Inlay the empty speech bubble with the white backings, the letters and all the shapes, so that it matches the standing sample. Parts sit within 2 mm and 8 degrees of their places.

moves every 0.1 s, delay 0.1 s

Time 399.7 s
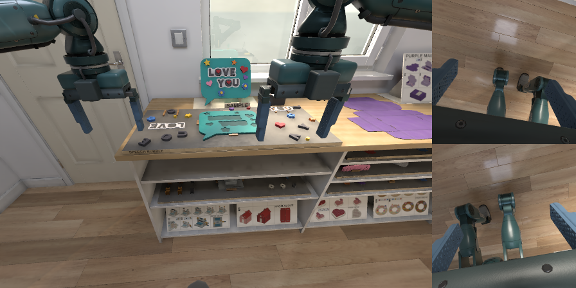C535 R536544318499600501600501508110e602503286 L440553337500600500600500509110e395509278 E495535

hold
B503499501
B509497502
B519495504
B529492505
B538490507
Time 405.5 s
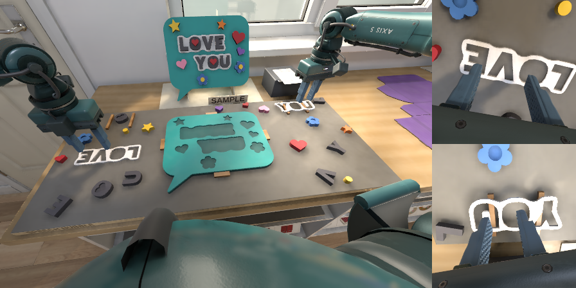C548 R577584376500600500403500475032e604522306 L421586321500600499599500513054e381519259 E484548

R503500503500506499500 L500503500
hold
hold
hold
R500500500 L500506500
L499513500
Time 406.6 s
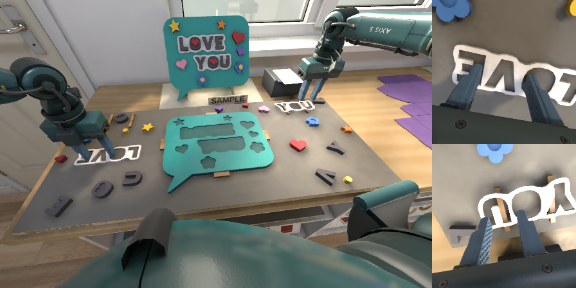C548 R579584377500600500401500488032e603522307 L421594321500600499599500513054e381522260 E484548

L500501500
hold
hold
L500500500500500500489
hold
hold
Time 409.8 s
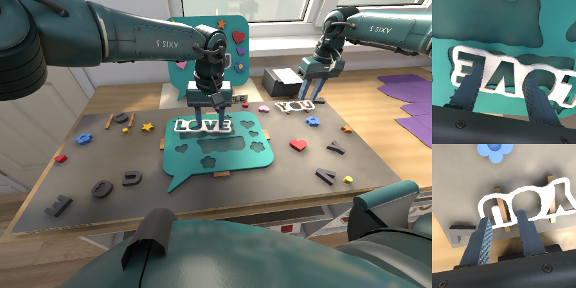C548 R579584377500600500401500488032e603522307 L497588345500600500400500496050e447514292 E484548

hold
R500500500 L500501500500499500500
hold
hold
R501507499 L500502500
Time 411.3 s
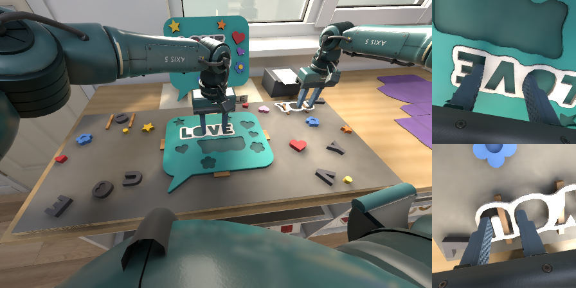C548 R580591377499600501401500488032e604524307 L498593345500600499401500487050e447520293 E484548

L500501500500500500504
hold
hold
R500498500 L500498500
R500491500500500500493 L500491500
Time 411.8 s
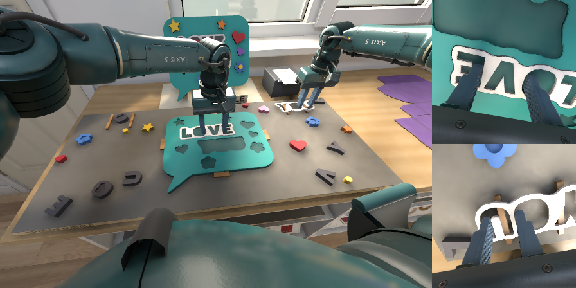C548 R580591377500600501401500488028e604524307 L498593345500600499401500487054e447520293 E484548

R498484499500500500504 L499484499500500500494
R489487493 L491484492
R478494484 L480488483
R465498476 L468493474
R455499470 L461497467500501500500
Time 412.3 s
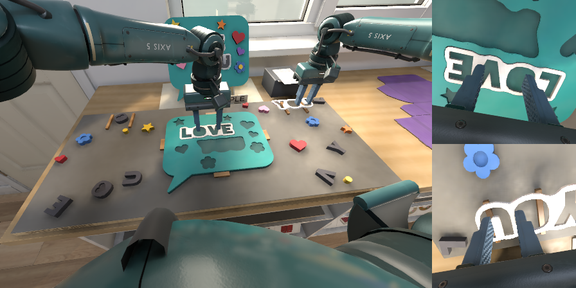C548 R574586373500600501401500488028e605523305 L493587340500600500401500487048e441514292 E484548

R451500467499500500500e498494500 L457499464
R450500466e494491503 L457500463
R451501465e491490505 L457500463499501500500
R451500466 L457500463
R451500466 L457500463e460487471
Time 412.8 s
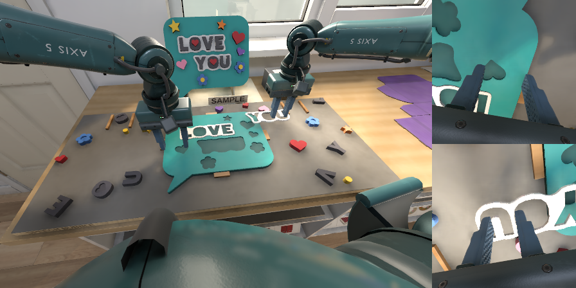C548 R548586356500600501401500488028e603519306 L470586321501600500401501488048e416504282 E484548

R451500467 L458500464
R451501467 L462500468500501501500
R453501467 L469500473
R458500471 L479500482
R465501476e473491511 L488500489
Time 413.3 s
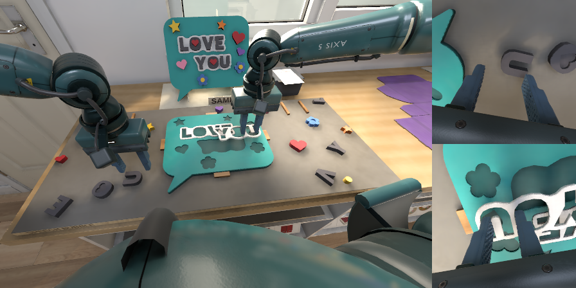C548 R522587339500600501401500488028e592515313 L451586305500600500401500489048e397500266 E484548

R475505483e479493508 L494500495
R486508490
R494506496
hold
hold
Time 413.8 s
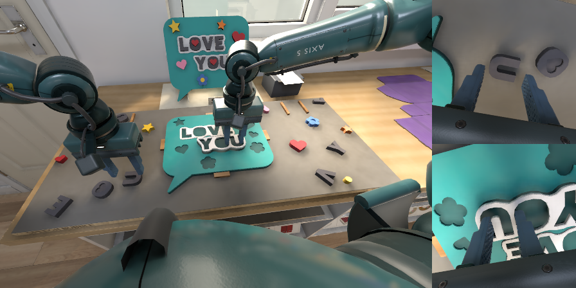C548 R512589332500600501401500488028e583512317 L449586303500600499401500489048e394500263 E484548

hold
R500502501 L501507501
R500505501501500500500 L501514501
R500506500 L500515501499501500500
R500506500 L500512500
R500505500 L500509500
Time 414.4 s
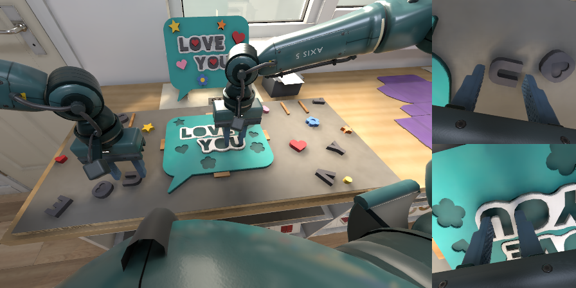C548 R512590332500600501401500488028e582513317 L449590303500600499401500489048e394501265 E484548

R500504500 L500505500
R500502500 L500502500
hold
hold
hold
R500502500500500500510 L500500500500500500485
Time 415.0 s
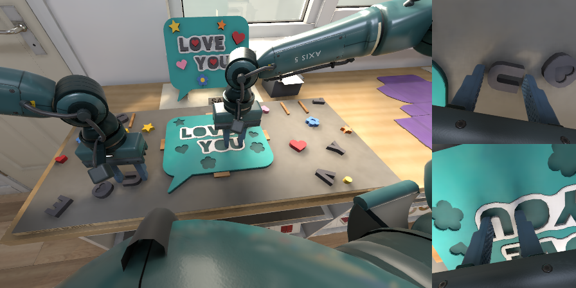C548 R512592332499600502401500488028e582513318 L449593303500600499401500490048e394503267 E484548

R500502500500500500504
hold
R501501500
hold
L500500500500500500492
R500496500 L500495500
R500488500 L500487500
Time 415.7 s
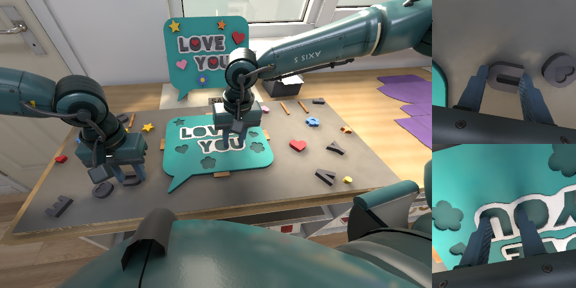C548 R512592332500600502401500488032e582514318 L449593303500600499401500490039e394503267 E484548

R506484504500500500516 L505482502500503499500
R518487512500501500500 L514482506500509500500
R532494521500503500500 L525487511500517500500
R544498528500504500500 L535493515500523500500
R550498532500504500500 L540498517500527500500e531504527
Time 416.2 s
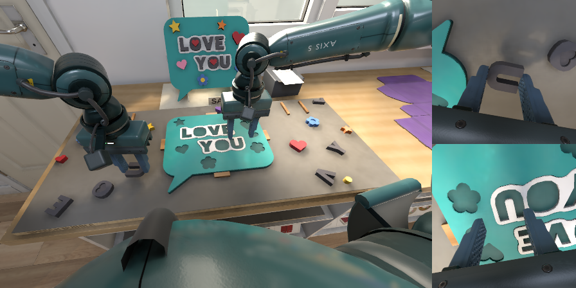C548 R520587337500600501401500490048e589513314 L455586305500600499400500503039e397501268 E484548

R553499534500504500500 L542500518500528500500e534506527
R553499534500504500500e524508484 L542500518500528499500e533509525
R553499534500504500500 L542501518500528499500
R552498534500504500500 L541501518501529500500
R553500534500505499500e512514493 L541500518501529500500
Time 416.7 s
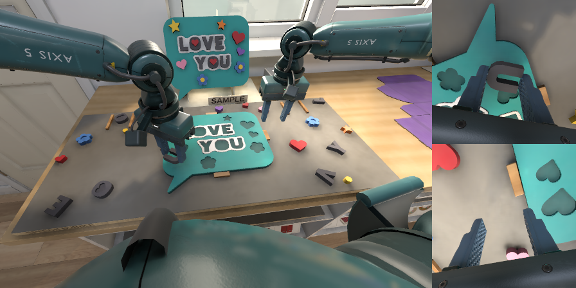C548 R547586354499600501400499497048e604519306 L476585315500600498414501551039e414504282 E484548

R552499535500505499500 L541500518500528499500
R552499534500504499500 L541500518500528499500
R552499534501504499500 L541500518501528500500
R553499534501504500500 L542500518501528500500
R549499532500504500500 L539501516500526500500
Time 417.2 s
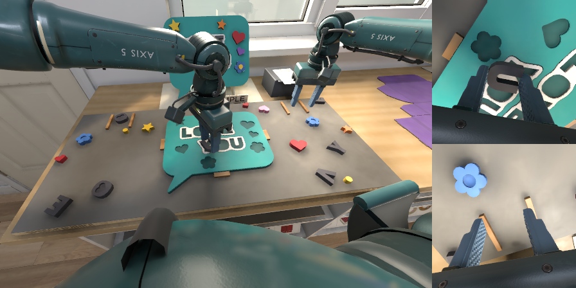C548 R575585372500600500400500505048e607524304 L498585324499600499451501587039e434512290 E484548

R543499529500504499500 L533504514500523500500
R532499522501503499500 L525506511501518499500
R520499514 L516508507501512499500
R509499507 L508507504
L503504502500502500500
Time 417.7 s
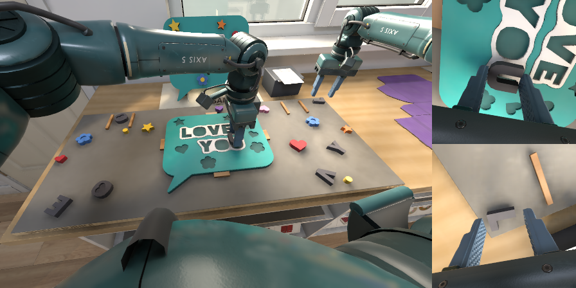C548 R596585384499600500401499511048e602526309 L514587331500600500486500599039e450520293 E484548

R500500501
hold
hold
hold
R499508501500501500500 L500503500
R500515501 L500505500
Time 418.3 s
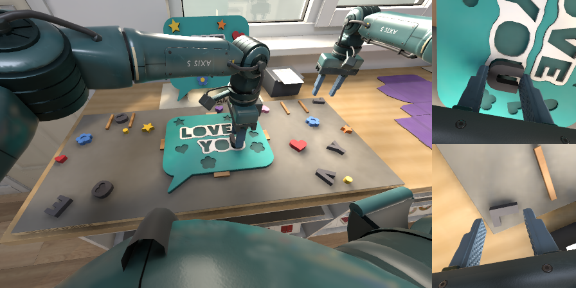C548 R597585385500600501401500511048e601526310 L515588331500600500487500599039e451521293 E484548

R500516500 L501507500
R500512500 L500506500
R500509500 L500505500
R500505500 L499504500
R500502500
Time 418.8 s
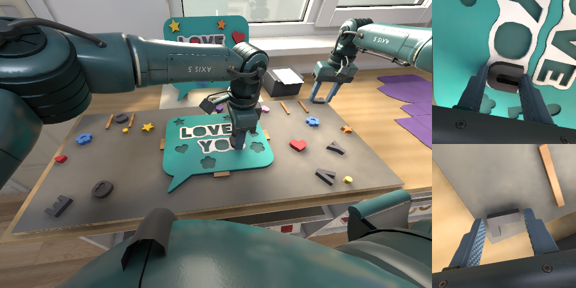C548 R597592385500600500401500512048e601529310 L515591331500600500487500599039e451522293 E484548

hold
hold
hold
R500500500499500500485 L500501500500500499510
L500501500500500499505
L500501500500500500500
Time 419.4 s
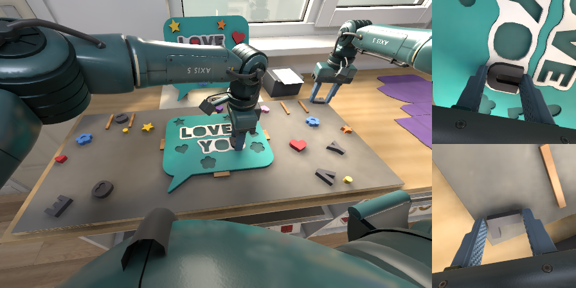C548 R597592385500600500401500512041e601529311 L515591331500600500487500599044e451522293 E484548

hold
R500495500 L500495500
R500487500500500500493 L500487500
R493482497501503500500 L493483497500494500504
R480483493501507500504e505487493 L481485491500485500500
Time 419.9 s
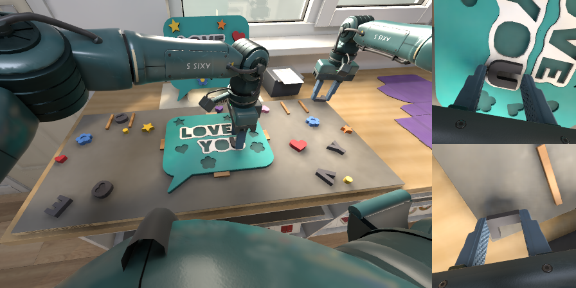C548 R596589385500600500401500512039e601528311 L514588331500600500487500599045e451521293 E484548

R464489487500511500500 L466490485500474500500
R450495482499515500500 L453496479500464499500e452475491
R443500479499518500500 L446499476500459499500
R440500478500520500500 L444500475499457500500
R439500478500520501500 L444500474499456500500
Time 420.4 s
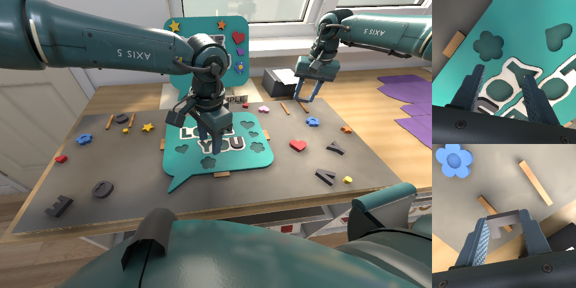C548 R573585377500600500407500537039e602523308 L493585321501600501435500576048e431510289 E484548

R440500478499519501500e486490508 L444500474499456500500
R440501478499519500500 L444500475499456500500
R440500479500520500500 L444500475499456500500e459482466
R440500478500520500500 L444500475500456500500
R441500478500520501500 L444500474500456500500
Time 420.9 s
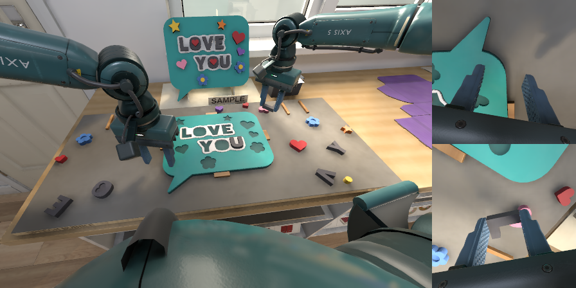C548 R541585366500600500425500566039e594518313 L463585308501600500400501506048e406501275 E484548

R441501478500520501500 L444500474499456500500
R441500479500520500500e462489513 L444500475498456500500e455512456
R440500479500519500500e457488512 L444500475499456501500e451527452
R440500479500519500500 L443501475499456501500e452539448
R441500479500519501500 L447500476499459501500e462538448
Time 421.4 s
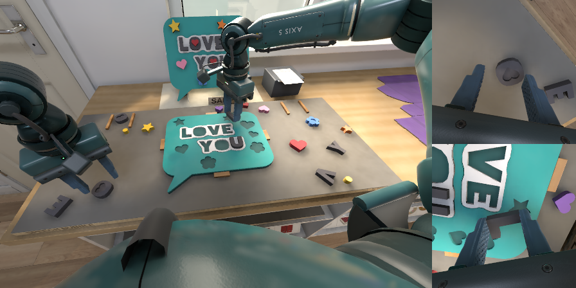C548 R510585355500600501453500588039e576513320 L434585294501600500426501433048e382503251 E484548

R441500480500520501500 L453500479499464501500e472534452
R444500481500519500500 L464501485499473501500e483527464
R451500483500516500500 L476503491499483501500
R463503487500512501500 L488503496499491501500
R477507492500507501500 L496501499
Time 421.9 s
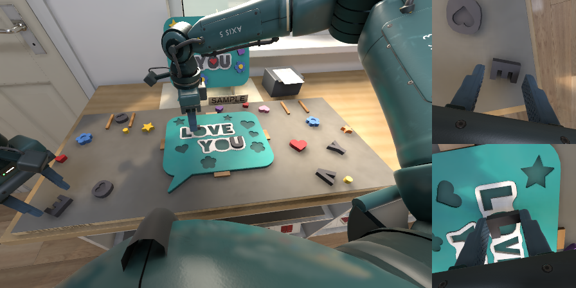C548 R481585345500600500483500599039e551510322 L416586286501600499468500405048e369519229 E484548

R489508496500504501500
R496504499
L500500500
hold
hold
R500502500500499499500 L499507500
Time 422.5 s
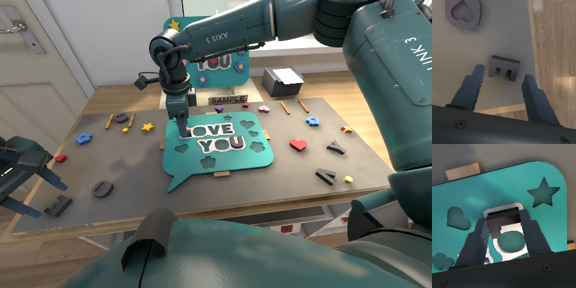C548 R476587343499600500488499599039e545511322 L415586286501600499469499405048e369519228 E484548

R500504500 L499513500
R500506500 L499515500
R500506500 L500513500
R500506499 L500509500e498508501
R500504500 L500505500e498509500
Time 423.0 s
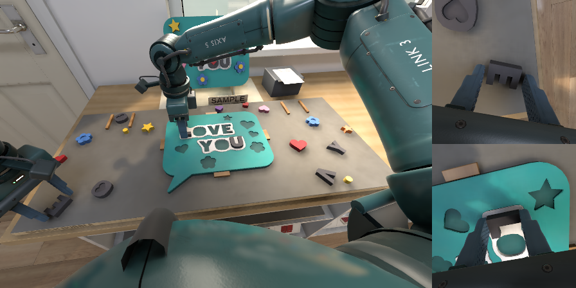C548 R476589343500600500487500599039e545512323 L415592286501600499469499405048e368521229 E484548

R500502500 L500502500
hold
hold
R500501500500500500510 L500500500500500500485
R501501500500500500505
hold
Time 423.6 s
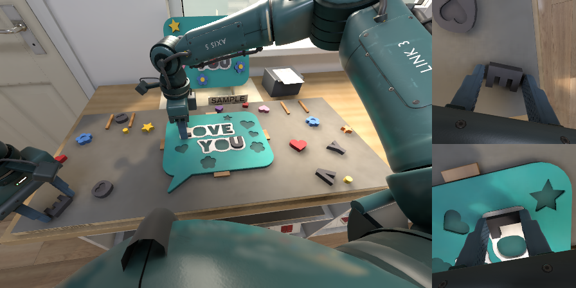C548 R476590343500600500487500599040e544513323 L415593286501600499469499405047e368523229 E484548

hold
R500500501
L500500500500500500493
R500496500 L500495500
R500487500 L500487500500500500504
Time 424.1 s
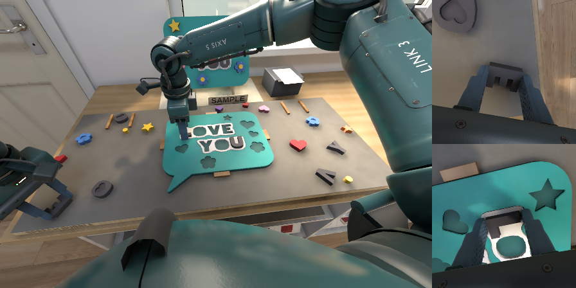C548 R477590343500600500487500599044e545513323 L415593286501600499469499405039e368523229 E484548

R507484497500498500504 L506480504500505500500
R519488492500495500500 L518477511500514500500
R535494486500491500500 L532482520500526500500
R549498481500488500500 L544491528500536500500
R557499478500486500500 L551498533500541500500e528483560
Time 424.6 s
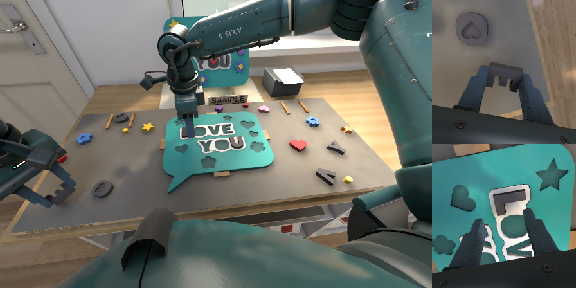C548 R484585340500600501480499598048e553508322 L422584290500600499451499413039e371518236 E484548

R559500477499485500500 L553500535500543500500e533487560
R559500476499485499500 L553500534500544499500e536494555
R558500476499485499500 L553501534500544499500e539500551
R559500476499485499500 L553501534501544499500e542503547
R559500477499485500500 L553500534501543499500
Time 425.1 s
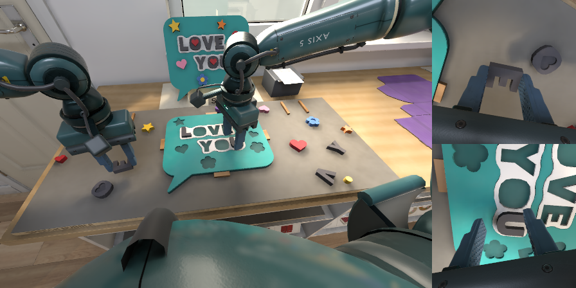C548 R514585328500600501455499589048e584508314 L449583308500600498404499473039e389513267 E484548

R558500476500485500500e563529463 L552500534501543499500
R559500477500485499500e562538456 L552500535500544500500
R559500477500484499500e557545448 L552500535501544500500
R558500477499484499500e549551442 L552500535501543499500
R555499479499486499500 L551500534501543499500
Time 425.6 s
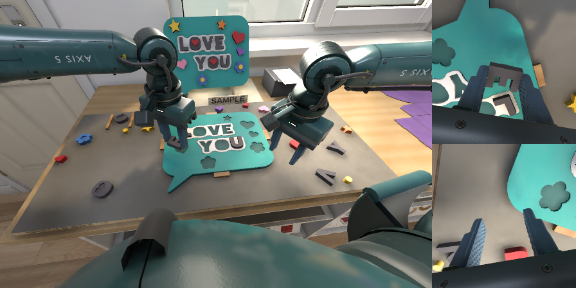C548 R545585315499600501433499574048e616524293 L477583325499600498413500550039e414518287 E484548

R549500482500488499500 L551500535501544500500
R537500486500491499500 L548502533501541500500
R524501491499494499500 L542506529501536500500
R513501496499497499500 L531510522501527499500
L519513515501517499500
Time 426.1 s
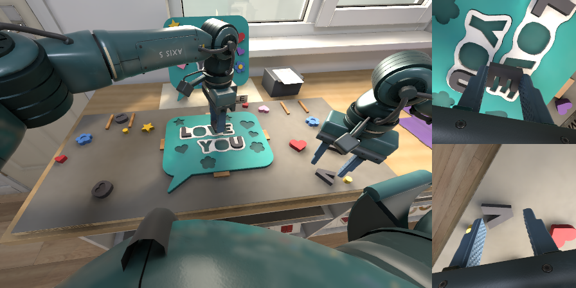C548 R567585306500600501420499560048e629545267 L503584342500600499470501596039e445526294 E484548

L508511509501509500500
R500500500
R500500500500500500500
L499500501
R500500500
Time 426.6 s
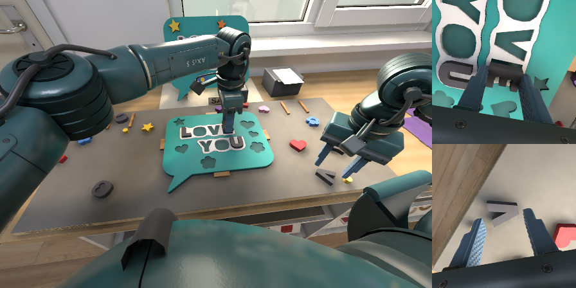C548 R568585306500600500419500559048e629546266 L508588346500600500487500599039e454530294 E484548

hold
R500504500 L500501500
R500510501 L499503500
R500514501 L499505501
R500514500 L499506501
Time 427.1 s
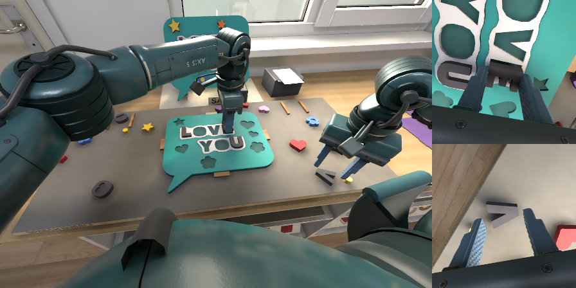C548 R568587306500600500419500559048e629546265 L508589346500600500487500599039e454530294 E484548

R500511499 L500506500
R500507500 L500505500
R500504500 L500504500
hold
hold
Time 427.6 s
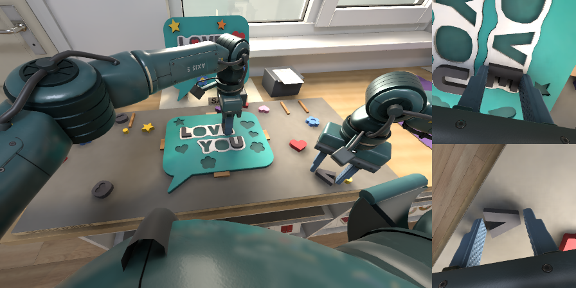C548 R568592306500600500419500559048e629546264 L508591346500600500487500599039e454531294 E484548

hold
L500500500
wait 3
R500500500500500500485 L500500500500500500510
L500500500500500500505
hold
hold
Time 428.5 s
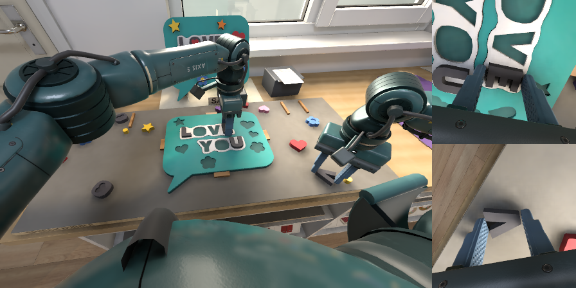C548 R568592306500600500419500559040e629546264 L508591346500600500487500599044e454531294 E484548

R500496500 L500497500
R500488500500500500492 L500490500
R496482503500496500500 L496484497500498500504
R486480509500485500500 L484484489500493500500
R473483516500473500500 L470489480500487500500
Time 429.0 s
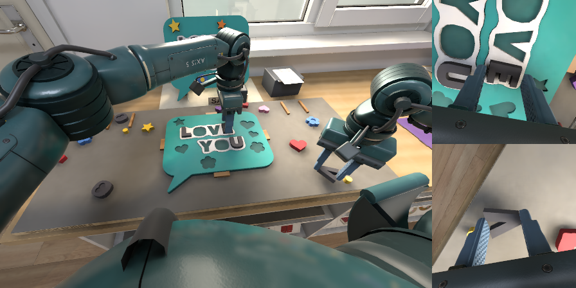C548 R568588307500600501418500557039e629545266 L508588346500600500486500599048e453529294 E484548

R460490522500462500500 L457495472500481499500
R452498526500455500500 L449499465500477499500
R449501528500451500500e463459558 L445500463499476500500
R448501529500451501500e456465553 L444500462499476500500
R449500530500451501500e455473546 L445500462499476500500
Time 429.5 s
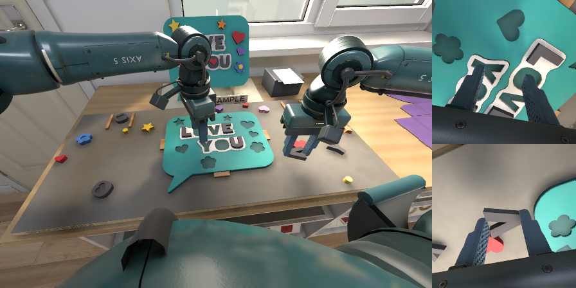C548 R547583318501600500400501492039e617526293 L486585331500600500454500589048e422522291 E484548

R449501530500451501500e453482541 L444501462499475500500
R449500530501450501500e452489536 L445500462499475500500
R449500529501450501500e451494532 L445500462499476500500
R449500529500451501500e450498528 L444501462499476501500
R451501529500453501500e451502524 L446501464499477501500
